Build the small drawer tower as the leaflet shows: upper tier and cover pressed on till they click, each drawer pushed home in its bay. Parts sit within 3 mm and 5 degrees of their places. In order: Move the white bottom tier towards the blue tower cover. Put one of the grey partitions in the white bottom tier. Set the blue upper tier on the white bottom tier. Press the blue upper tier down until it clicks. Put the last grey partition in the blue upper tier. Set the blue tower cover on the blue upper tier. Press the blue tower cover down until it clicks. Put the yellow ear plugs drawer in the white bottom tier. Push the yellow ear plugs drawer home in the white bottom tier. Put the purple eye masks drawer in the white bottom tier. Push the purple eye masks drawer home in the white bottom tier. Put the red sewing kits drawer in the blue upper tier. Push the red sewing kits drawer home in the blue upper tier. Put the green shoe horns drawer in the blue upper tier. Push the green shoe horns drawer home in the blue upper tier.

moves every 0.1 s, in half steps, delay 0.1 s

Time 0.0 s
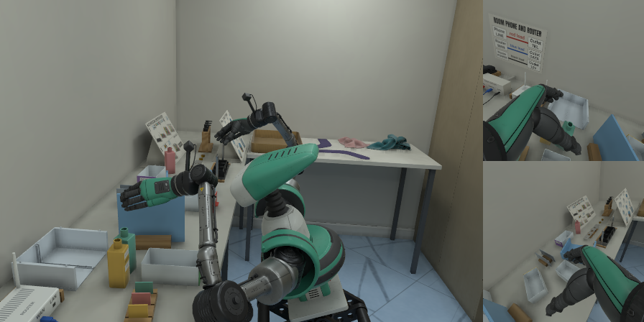C517 R482588622430567475469502595096t515488623i521606624m504606625r487607622l472604602e563611659 L431606514456560567587511548096t515512623i521394624m504394625r487393622l472396602e491635430

hold
R502496499 L502496499
R504488499e508490498 L504488499e497496505
R504480501e512478499 L504478499e496490507
R506472500501500502500e516468500 L504470501501500502500e502480506
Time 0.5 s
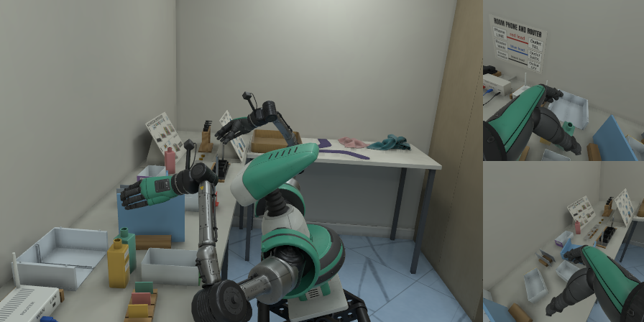C517 R482585622430567475469502595096t515488623i521606624m504606625r487607622l472604602e565609658 L431603513456560567587511548096t515512623i521394624m504394625r487393622l472396602e490634431

R506466500e518458499 L504464501e507472504
R504458499e520448499 L504458499e508464506
R502452499e522442496 L502450499e506458509
R502448499e523438492 L500446500e503456512
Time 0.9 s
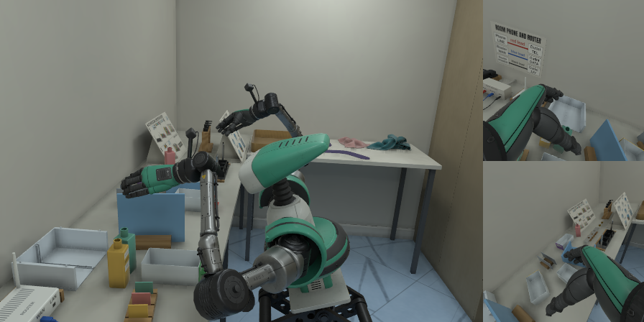C517 R483575622430567475469502595096t515488623i521606624m504606625r487607622l472604602e569598658 L432592513455559567587512548096t515512623i521394624m504394625r487393622l472396602e492626432

R500450500e521442492 L500452500e506458509
R500456500e518448497 L500458500e510462506
R500460500501500502500e516450500 L500460500e511464503
R500460500e516448500 L500458500e513460503
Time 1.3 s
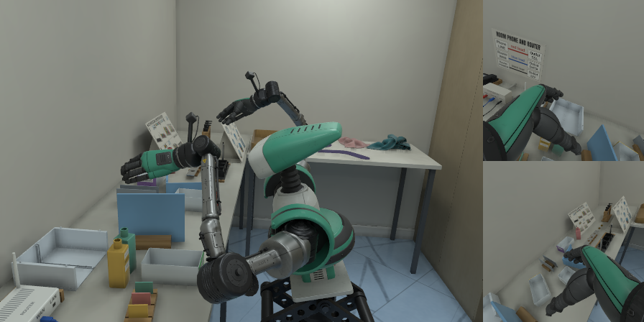C517 R483566621430567475468502595096t515488623i521606624m504606625r487607622l472604602e573586657 L432583513455559567587512548096t515512623i521394624m504394625r487393622l472396602e493617434

R501458502e516446498 L500458500e513460503
R501456502e515446496 L500460500e511460503
R500456500e514446496 L500458500e510460506
R499456498e514446496 L500456500e508460506
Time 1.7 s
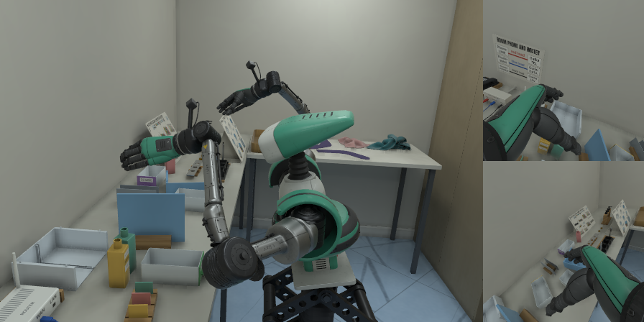C517 R484555622429566475468502595096t515488623i521606624m504606625r487607622l472604602e577574656 L432573513455559567587512548096t515512623i521394624m504394625r487393622l472396602e496608435

R500458500e514448496 L500458500e510460506
R498462501e512450497 L500462500e509462504
R498462501e512452497 L498462501e509464504
R500462500e510452497 L498462501e507464504
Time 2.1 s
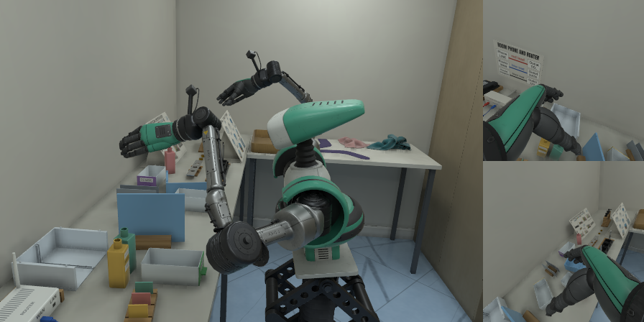C517 R483548622429567475468502595096t515488623i521606624m504606625r487607622l472604602e579563655 L432565514455559567587512548096t515512623i521394624m504394625r487393622l472396602e497600436

R500460500e510450497 L500460500e506464507
R498458501e509446496 L500456500e506460507
R500456500e509446496 L500456500e506460507
R500456500e509446496 L498458501e506460507
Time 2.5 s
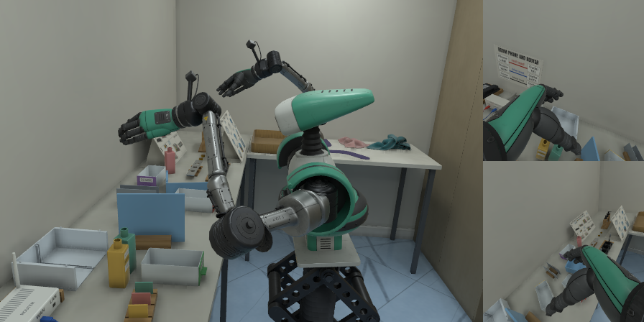C517 R483539622429567475468502595096t515488623i521606624m504606625r487607622l472604602e582551654 L432556514455559567587512548096t515512623i521394624m504394625r487393622l472396602e499591437

R498456501e507446496 L498460499e505460505
R498458501e507448496 L498460499e505462505
R498458501499500498500e507450496 L498458501e504462507
R498460501e505452497 L500460500e502462508
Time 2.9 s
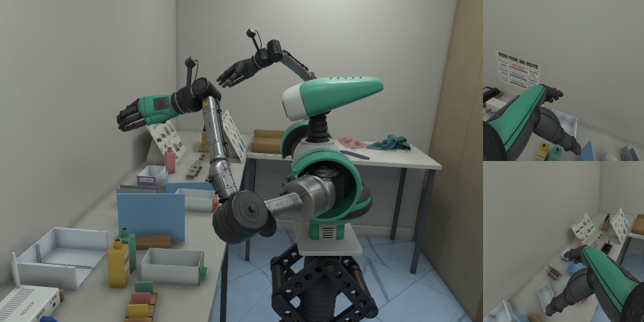C517 R483529622430567475468502595096t515488623i521606624m504606625r487607622l472604602e583540653 L431547513455559567587512548096t515512623i521394624m504394625r487393622l472396602e500583439

R500462500e506454498 L500464500e503466505
R500460500e506454498 L498460501e502464508
R498458501e504452499 L498458501499500498500e501464510
R498460501e504452499 L500460500e500464508
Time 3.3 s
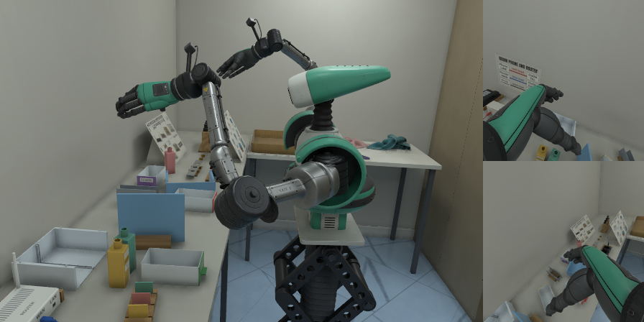C517 R482521622430567475468502595096t515488623i521606624m504606625r487607622l472604602e584530653 L431538513455559567587511548096t515512623i521394624m504394625r487393622l472396602e500575441

R498460501e504452499 L498462501e502466508
R498466499e504456501 L498466501e502470506
R498472499e503460503 L498474501e503476505
R500480500e502474501 L500482500e500488506
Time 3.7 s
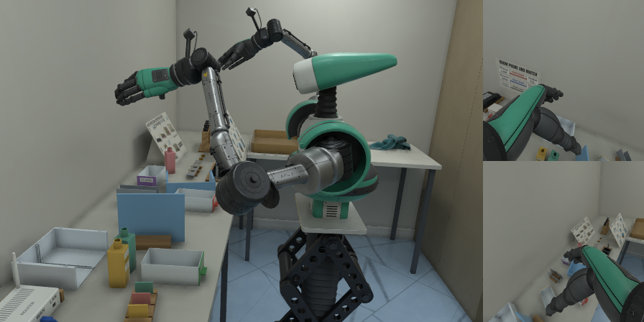C517 R482513622430567475469502595096t515488623i521606624m504606625r487607622l472604602e585520653 L431531514456560567587511548096t515512623i521394624m504394625r487393622l472396602e501569442

R500488500e500486500 L500490500e496498509
Le496506507
L498496501
hold
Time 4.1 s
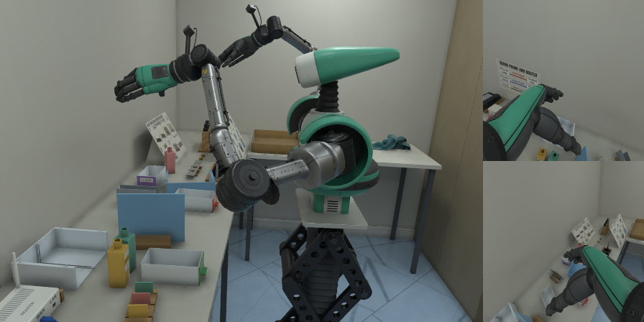C517 R482512622430567475469502595096t515488623i521606624m504606625r487607622l472604602e585518653 L430530514456560567587511548096t515512623i521394624m504394625r487393622l472396602e500569443

hold
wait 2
Lr500504501
Li501500500m501500500r500524499l501512505
Li502500500m502500500r501557481l504543504
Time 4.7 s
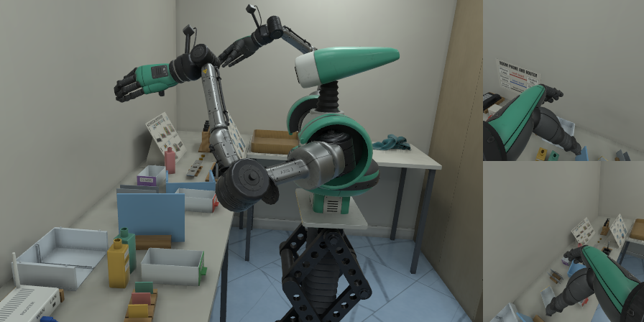C517 R482512622430567475468502595096t515488623i521606624m504606625r487607622l472604602e585518653 L431530514456560567587511548096t515512623i521394624m504394625r487402623l472399604e500569443

Li502500500r502558455l507562480
Lr503536451l505548456
Lr501510470l502520458
Lr501501490l500501477
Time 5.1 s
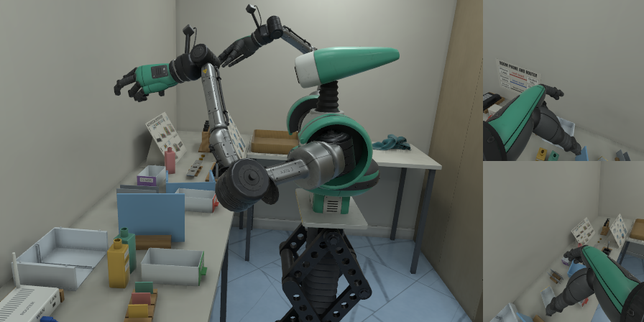C517 R482512622430567475468502595096t515488623i521606624m504606625r487607622l472604602e585518653 L431530514456560567587511548096t515512623i523395624m506394625r490460575l478462574e500569443

Lr500500495l501500494
Lr500499495l501499497
hold
L501500498504502501500
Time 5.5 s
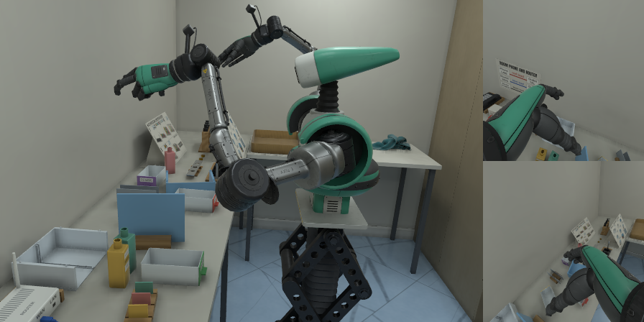C517 R482512622430567475468502595096t515488623i521606624m504606625r487607622l472604602e585518653 L431530514456560567587511548096t515512623i523394624m506394625r490460567l479461560e500569443

L503502495506504500500
L504504493511504501500e507522496
L506504490513506503500
L507506488515506502500e514532490
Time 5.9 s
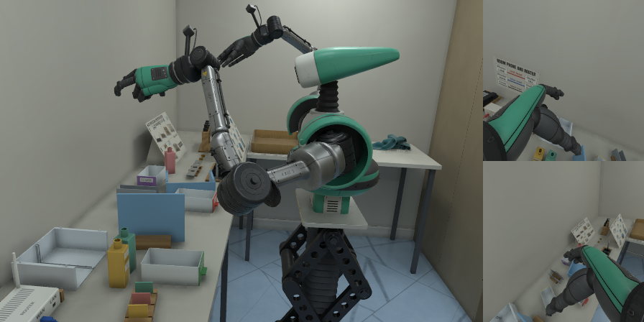C517 R482512622430567475468502595096t515488623i521606624m504606625r487607622l472604602e585518653 L431530513457555572588509546096t515512623i523394624m506394625r490460566l479461560e502573442

L508506483518506504500e518538489
L509506479520508505500e525544485
R500498500 L513502472522508506500e531542484
L517502469524506506500
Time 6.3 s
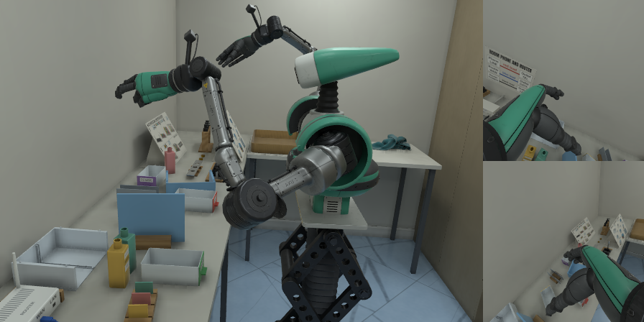C517 R482512622430567475468502595096t515488623i521606624m504606625r487607622l472604602e585518653 L434531508460541582591505542096t515512623i523394624m506394625r490460566l479461560e507581439

L519502464525504508500
L525500460525504510500
L530496457524504512500
L533494454522502513500e558538478
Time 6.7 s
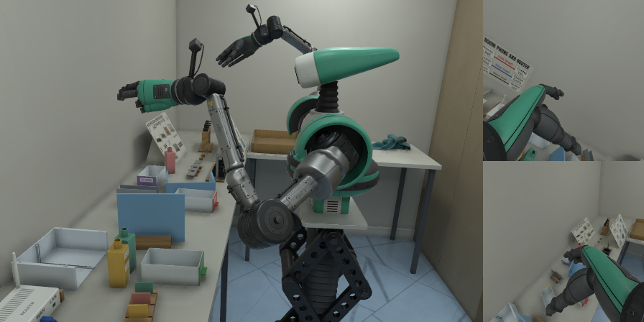C517 R482512622430567475468502595096t515488623i521606624m504606625r487607622l472604602e585518653 L439530500460522589592504540096t515512623i523394624m506394625r490460566l479461560e517591434

L536492455523500515500e564530475
L540488456521500515500e566526476
L545490459514500515500e567522478
L543496460506498515500e569516480
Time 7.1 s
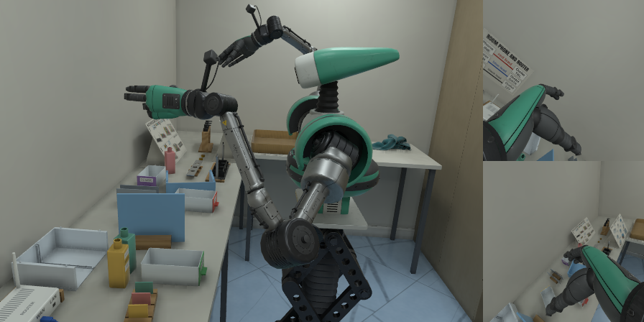C517 R482512622430567475468502595096t515488623i521606624m504606625r487607622l472604602e585518653 L446528491459506591591507541096t515512623i523394624m506394625r490460566l479461560e531597429

L537510459493496514500e571510479
L526528456478492510500e570504482
L516550452460488506500e566500485
L508572446445488502500e563498489
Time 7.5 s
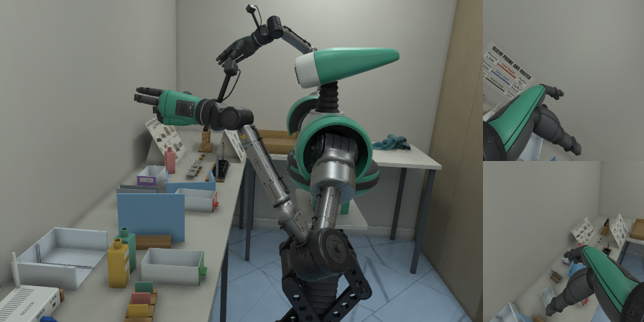C517 R482512622430567475468502595096t515488623i521606624m504606625r487607622l472604602e585518653 L453534480453515587587522544096t515512623i523394624m506394625r490460566l479461560e547598425

L505588441433488497500e558498491
L505592441428492494500e550496495
L507590440428496492500e545496496
L511584441431498491500e541494498
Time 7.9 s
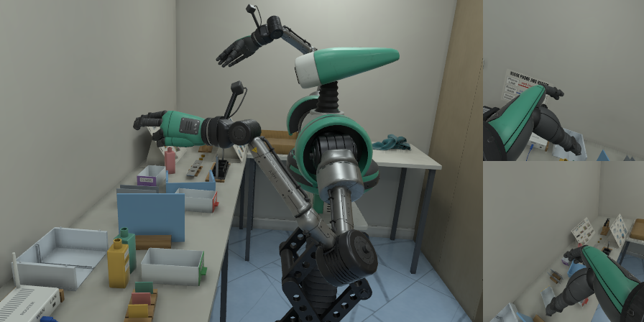C517 R482512622430567475468502595096t515488623i521606624m504606625r487607622l472604602e585518653 L454555467448555565585541533096t515512623i523394624m506394625r490460566l479461560e558598423

L516580444435502488500e538492496
L521570447439506487500e534488495
L522560451445508488500e532486496
L523554455451508488500e528488497
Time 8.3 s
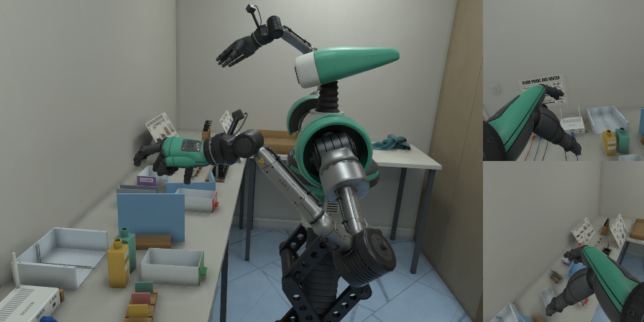C517 R482512622430567475468502595096t515488623i521606624m504606625r487607622l472604602e585518653 L458572454455582535589545510096t515512623i523394624m506394625r490460566l479461560e566596423

L524546458457508487500e524488498
L521538463462508487500e520490497
L518528468468508490500e516490498
L516522475477508492500e514492498
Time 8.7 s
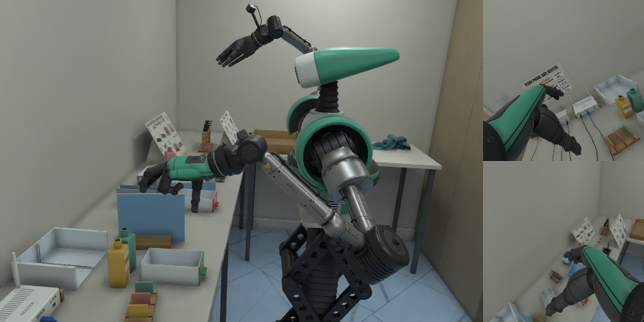C517 R482512622430567475468502595096t515488623i521606624m504606625r487607622l472604602e585518653 L463580445462591514592539494096t515512623i523394624m506394625r490460566l479461560e571594422

L512514482484506494500e510490497
L508510490489504497500
L503504497493502498500
hold
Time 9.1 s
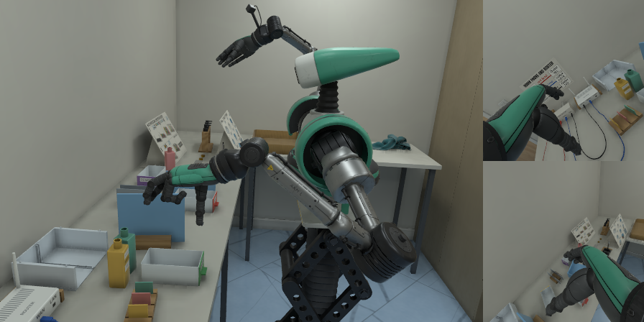C517 R482512622430567475468502595096t515488623i521606624m504606625r487607622l472604602e585518653 L465583441466594506593535486096t515512623i523394624m506394625r490460566l479461560e572593422

L500500500
hold
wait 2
Ri501500500r500492501l500499501
Ri502500500m501500500r500462496l502480507
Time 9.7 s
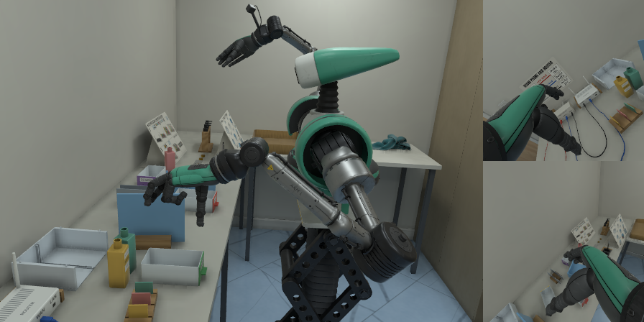C517 R482512622430567475468502595096t515488623i521606624m504606625r487605622l472604602e585518653 L465583441466594505593534486096t515512623i523394624m506394625r490460566l479461560e572593422

Rm502500500r502438471l505448498
Rm502500500r502448450l507439471
Ri501500500r503476452l505461452
Rl502488465
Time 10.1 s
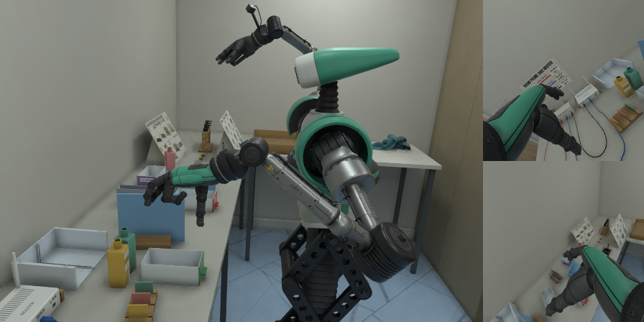C517 R482512622430567475469502595096t515488623i523605624m506606625r490540570l479538569e585518653 L465583441466594505593534486096t515512623i523394624m506394625r490460566l479461560e572593422

Rl500500484
Rl500501495
R498500501
R495506497503494497500
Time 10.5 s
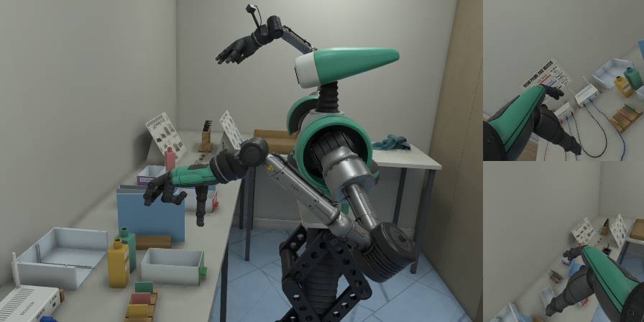C517 R482512622430567475468502595096t515488623i524605624m506606625r490540567l478539560e585518653 L465583441466594505593534486096t515512623i523394624m506394625r490460566l479461560e572593422

R487516491507486494500e480508511
R477528483510476491500e466516521
R470540479515466488500e458524528
R465548478517458487500e450534532
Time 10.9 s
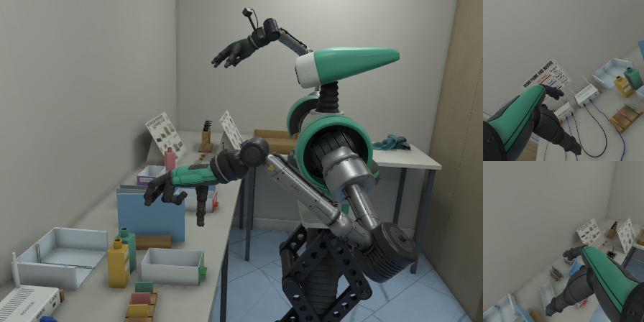C517 R478518618440574470453498588096t515488623i524605624m506606625r490540566l478539560e579521657 L465583441466594505593534486096t515512623i523394624m506394625r490460566l479461560e572593422

R465558476519452487500e444548538
R466564480522446490500e442564540
R467570486521444494500e448578539
R472574495520444497500e455592535
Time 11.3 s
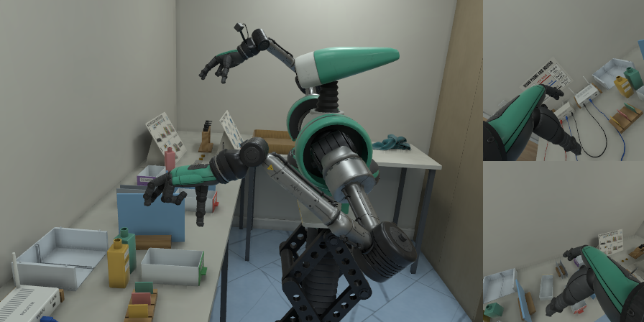C517 R471532613460583462422491562096t515488623i524605624m506606625r490540566l478539560e567534665 L465583441466594505593534486096t515512623i523394624m506394625r490460566l479461560e572593422

R475578509521446501500e466602530
R479580524522450506500e481612524
R485580537523456510500e500612515
R492584550524464512500e516612506
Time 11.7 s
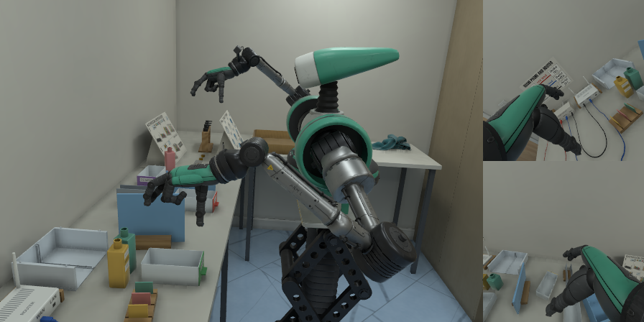C517 R467551619472589465405479523096t515488623i524605624m506606625r490540566l478539560e563557670 L465583442466594505593534486096t515512623i523394624m506394625r490460566l479461560e572593422

R499584560524472514500e534604497
R508586570526480512500e551592491
R516582574528486511500e557578483
R520576575529490509500e561566480
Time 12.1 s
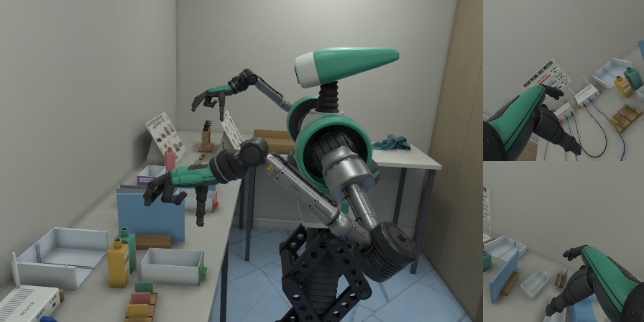C517 R468567633468592476405469506096t515488623i524605624m506606625r490540566l478539560e573578668 L465583442466594505593534486096t515512623i523394624m506394625r490460566l479461560e572593422

R525566572529494507500e560548478
R528558565526498504500e554536477
R527546555523500500500e547522481
R521534542518500499500e533516485
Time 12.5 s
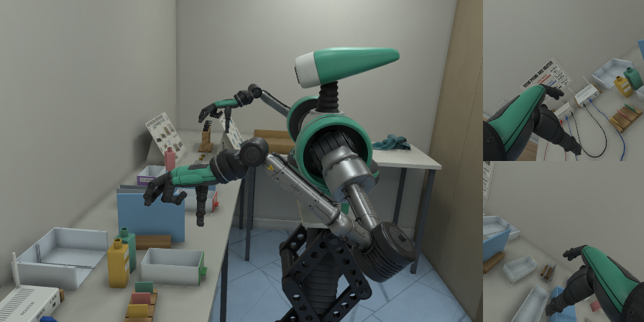C517 R474580647465594493406465497096t515488623i524605624m506606625r490540566l478539560e585586663 L465583442466594505593534486096t515512623i523394624m506394625r490460566l479461560e572593422

R515524527512500499500e522510490
R507510513
hold
hold
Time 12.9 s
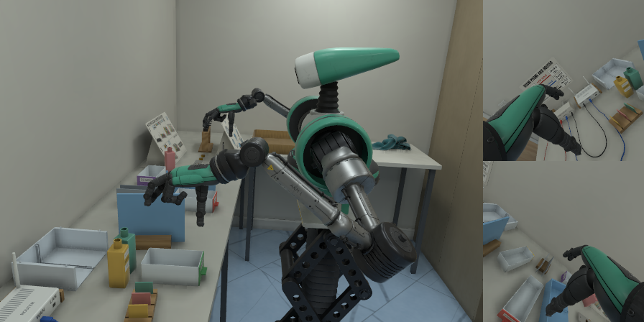C517 R476583651466594498406466495096t515488623i524605624m506606625r490540566l478539560e588588662 L465583441466594505593534486096t515512623i523394624m506394625r490460566l479461560e572593422

hold
Rt500503501i500494501m500497500 Lt500497501i500506501m500503500
Rt500508501i500489501m500492500 Lt500492501i500511501m500508500
Rt500512501i500486500m500488500 Lt500488501i500514501m500512500
Rt500512500i500488500m500488500 Lt500488500i501512500m500512500
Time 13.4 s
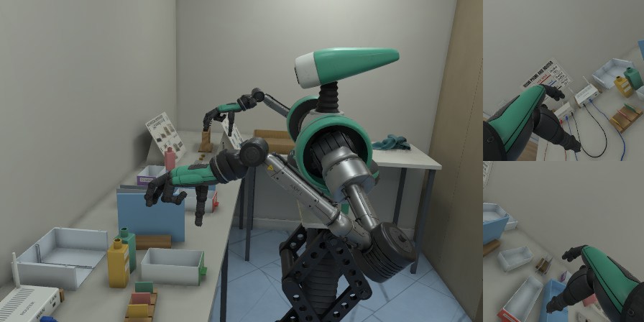C517 R476583651466594498406466495085t515496624i524594625m506598625r490540566l478539560e588587662 L465583441466594505593534486085t515504624i523406626m506402625r490460566l479461560e572593422

Rt500511500i500488500m500488500 Lt500489500i501511500m500512500
R500500500t500512500i500487500m500488500 Lt500488500i500511500m500512500
Rt500514500i500488500m500488500 Lt500486500i500511500m500512500
Rt500512500i500488500m500488500 Lt500488500i500512500m500512500
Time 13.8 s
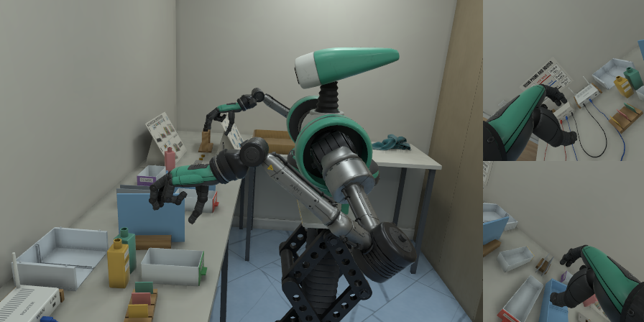C517 R476583651466594498406466495049t515514624i524576625m506581625r490540566l478539560e588587662 L465583441466594505593534486051t515486624i524423626m506420625r490460566l479461560e572593422

Rt500510500i500490500m500488500 Lt500490500i500512500m500512500
Rt500509500i500495500m500489500 Lt500491500i500506500m500511500
Rt500508500i500497500m500495500 Lt500492500i500504500m500505500
Rt500503500m500496500 Lt500497500m500504500
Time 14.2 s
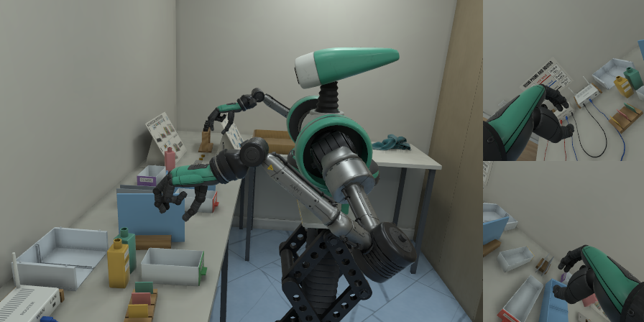C517 R476583651466594498406466495030t515524624i524568625m506569625r490540566l478539560e588587662 L465583441466594505593534486031t515476624i524431626m506431625r490460566l479461560e572593422

Rt500499500m500499500 Lt500501500m500501500
Rt500505499i500496499m500496499r500501499l501500499 Lt500495499i499504499m500504499r500500499l500500499 E507504
Rt501511498i499494499m500494498r500500497l501500497 Lt501489497i499506498m500506498r500500497l500500497 E529518
Rt501514497i499493499m500493498 Lt501487497i499506498m500506498 E561539
Rt501511497i499496499r500500497l501500497 Lt501491498r500500497l501499497 E592559
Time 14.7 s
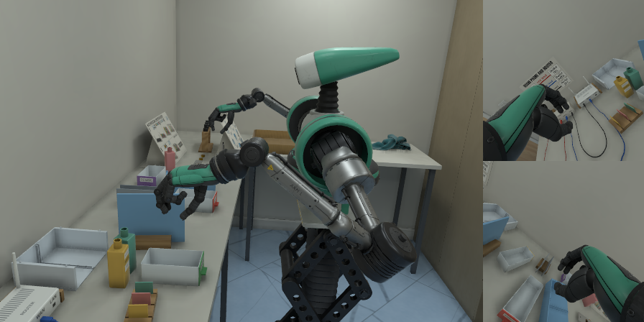C517 R476583651466594498406466495017t516531623i523563625m506564624r490540564l479539558e588587662 L465583441466594505593534486017t516468623i523437624m506436624r490460564l479461558e572593422

Rt500507498i500498499r500500497l501500497 Lt500495499r500500497l501499498 E611571
Rr500500497 Lt500497499r500500497l501499498 E612572
Rr500500497l500500498 Lr500500497l500500498 E594560
Rr500500497l500500498 Lt500498500r500500497l500500498 E561539
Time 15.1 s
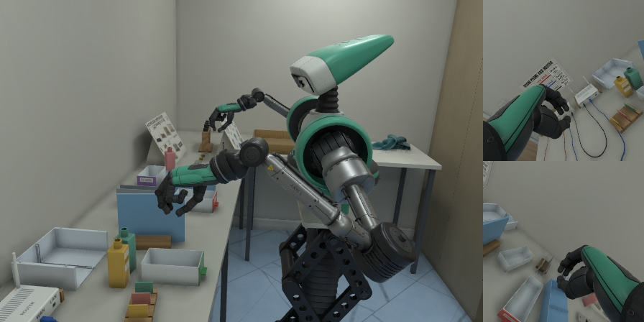C517 R476583651466594498406466495005t516540621i523560623m506560623r491540560l479539555e588587662 L465583442466594505593534486007t516461621i523439624m506439623r490460560l479460554e572593422

Rl500500498 Lt500499500r500499497l500500498
Rr499501498l500501498 Ll500499498
Lr500499498
Rr500501499l500501499 Lr500499499l500499499
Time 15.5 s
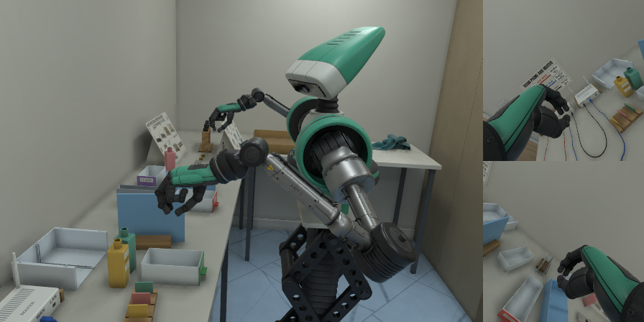C517 R476583651466594498406466495004t516541621i523560623m506560623r490540558l479540552e588587662 L465583441466594505593534486006t516460621i523439624m506439623r490459557l478459552e572593422

Rr500501499l500501499 Ll500499499
Rr500501499 Lr499499499
Rr500501499l500501499 Lr499499499
Rt499486504i501507502m500507502r500499507l500498506 Lt499514504i501494502m501494502r500501507l501502506
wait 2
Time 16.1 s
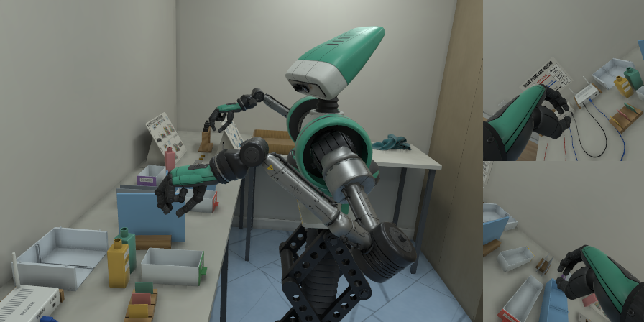C517 R476583651466594498406466495020t515531624i524565625m506566625r490540562l478539556e588587662 L465583441466594505593534486021t516470624i523435625m507434625r490459562l479460556e572593422

Ri500502500 Li500498500r500500502 E499500
Rr500500502l501500502 Lr500500502l500500502 E486500
Lr500500502 E461500
Rr500500502 Lr500500502 E428500
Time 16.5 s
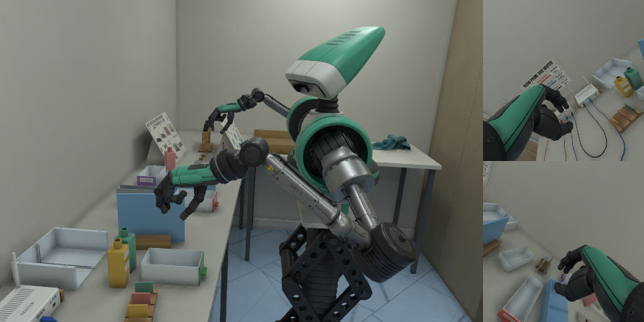C517 R476583651466594498406466495025t515527625i524567625m506567625r490540565l479539559e588587662 L465583441466594505593534486026t515474625i523433625m507433625r490459565l479460558e572593422

Rl500500501 Ll500501501 E396500
E371500
E357500
E355500
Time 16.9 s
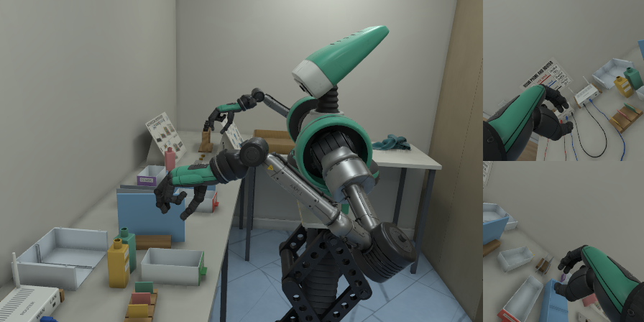C517 R476583651466594498406466495026t515527625i524567625m506567625r490540566l479539560e588587662 L465583441466594505593534486027t515474625i523433625m507433625r490459566l478461559e572593422

E365500
E387500
E419500
E454500
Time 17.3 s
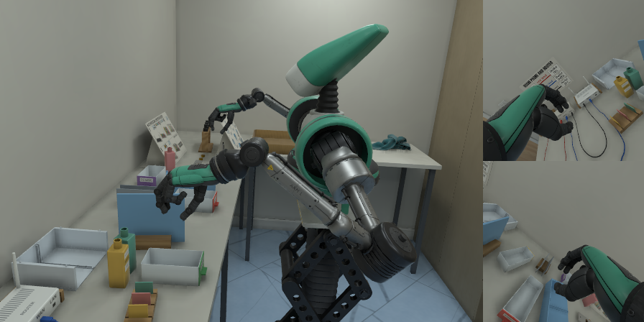C517 R476583651466594498406466495026t515527625i524567625m506567625r490540566l479539560e588587662 L465583441466594505593534486027t515474625i523433625m507433625r490459566l478461559e572593422

hold
hold
hold
hold
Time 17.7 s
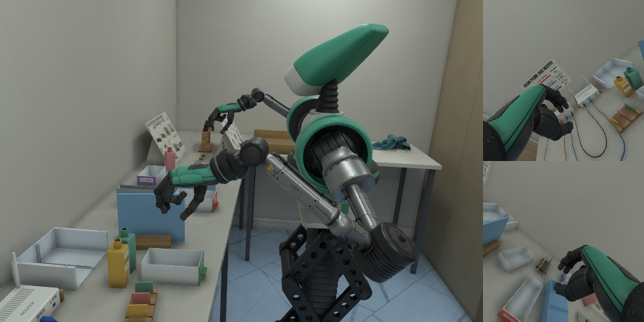C517 R476583651466594498406466495026t515527625i524567625m506567625r490540566l479539560e588587662 L465583441466594505593534486027t515474625i523433625m507433625r490459566l478461559e572593422

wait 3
Re489522494
Re476542489
R500500500e470550484
Re465550483 L499500501
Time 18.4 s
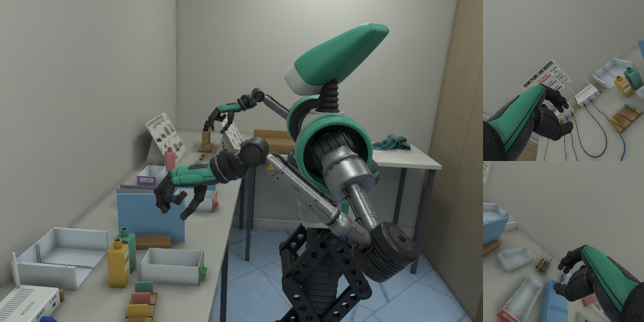C517 R476583651466594498406466496026t515527625i524567625m506567625r490540566l479539560e584595660 L465583441466594505593534486027t515474625i523433625m507433625r490459566l478461559e572593422

Re464548481
Re460548480
R500500500e456546475
Re453546472
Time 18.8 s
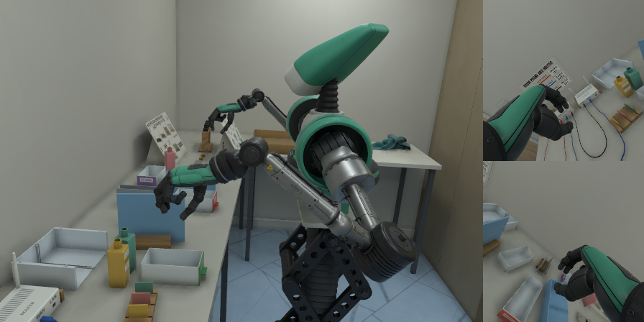C517 R476583651466594498406466495026t515527625i524567625m506567625r490540566l479539560e575605655 L465583442466594505593534486027t515474625i523433625m507433625r490459566l478461559e572593422

Re451542469
Re451538469
hold
hold
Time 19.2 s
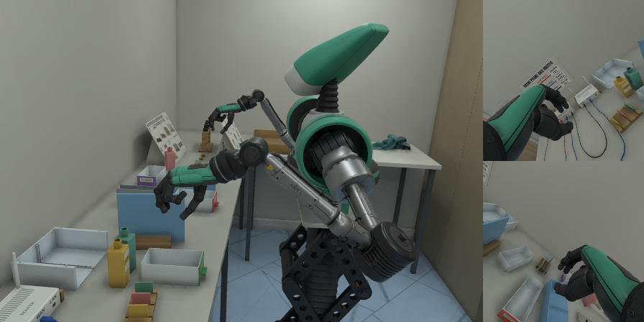C517 R476583651465594498406465495026t515527625i524567625m506567625r490540566l479539560e566612650 L465583442466594505593534486027t515474625i523433625m507433625r490459566l478461559e572593422

hold
hold
B500500503
B501500510
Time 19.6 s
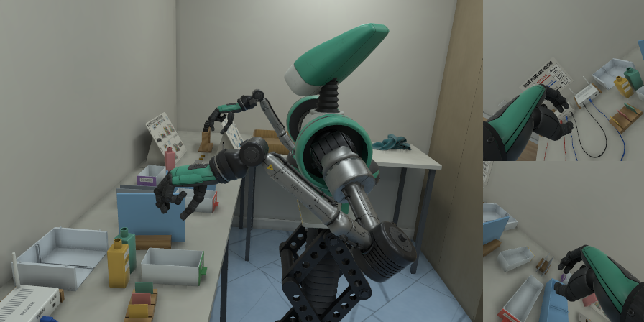C517 R476583651466594498406466495026t515527625i524567625m506567625r490540566l479539560e566612650 L465583441466594505593534486027t515474625i523433625m507433625r490459566l478461559e573593422

B503499520
B504498530
B504498539
B505498548
